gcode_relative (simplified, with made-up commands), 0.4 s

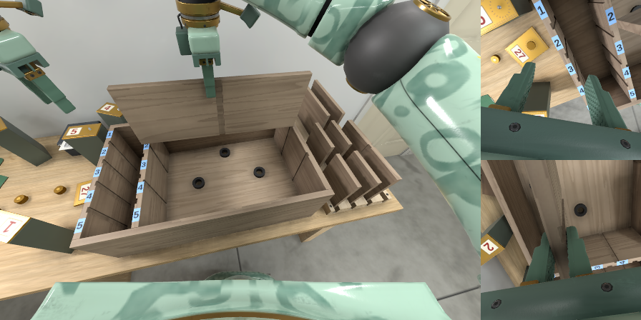R 508 69 323, -3 2 -100, -98 -20 2, 15. L 454 378 329, 0 -1 -100, -47 -88 1, 58. Base. Head 0 54. Camera 152 0 546, 58 0 -81, 0 -100 0

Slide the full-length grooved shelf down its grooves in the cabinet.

T1 G91 G1 X2.5 Y0.8 Z-7.9 A-1.1 B-1.2 C0.0 S0.5
